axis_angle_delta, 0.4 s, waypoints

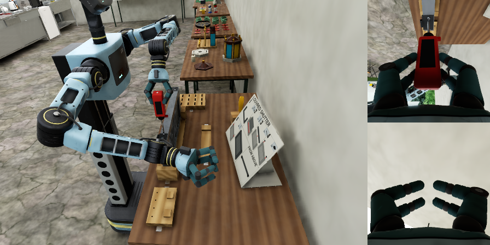R 571 -538 389, 94 -34 0, 34 94 0, 13, tips 19 -15 109, 19 15 109, -19 15 109, -19 -15 109. L 329 -194 422, -1 -53 -85, 100 -2 0, 35, tips 19 24 130, 19 -28 131, -19 -25 130, -19 26 130. Base. Camera 548 -986 892, -12 80 -59, 99 10 -8

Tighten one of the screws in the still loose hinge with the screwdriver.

right position: 0.0 0.0 0.0; rotation: -0.17 0.17 0.97 0.2; gripper: 1.3; thumb: 0.0 0.0 0.0; index: 0.0 0.0 0.0; middle: 0.0 0.0 0.0; ring: 0.0 0.0 0.0
left position: 0.1 0.0 -0.1; rotation: 0.15 -0.17 0.97 2.5; gripper: 2.1; thumb: -0.1 -1.9 -0.6; index: 0.0 3.4 -1.4; middle: 0.0 3.2 -1.4; ring: 0.0 -3.4 -1.5
base: 0.0 0.0 0.0
